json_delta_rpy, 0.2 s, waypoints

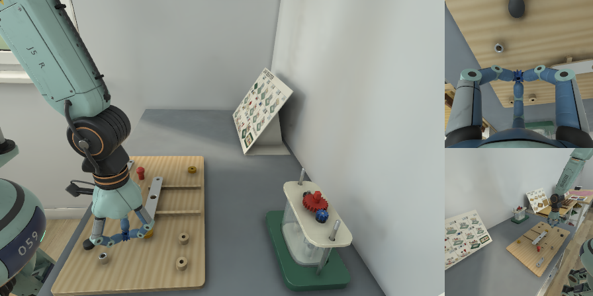R 340 -51 63, 1 0 -100, 66 75 1, 17, tips 0 -18 132, 14 8 132, -14 7 132. Base. Camera 501 -421 492, 9 86 -49, 100 -8 4

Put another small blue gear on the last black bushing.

{"arm": {"position": {"x": 44.8, "y": -6.8, "z": 21.0}, "rotation": {"roll": 0.0, "pitch": 0.1, "yaw": 0.0}, "grip": 0.02, "thumb": {"thumb_x": 0.0, "thumb_y": 7.0, "thumb_z": -4.2}, "index": {"index_x": -10.0, "index_y": -5.9, "index_z": -7.0}, "middle": {"middle_x": 10.0, "middle_y": -5.0, "middle_z": -6.3}}, "base": {"forward": 0.5, "left": -0.1, "turn_left": 0.0}}
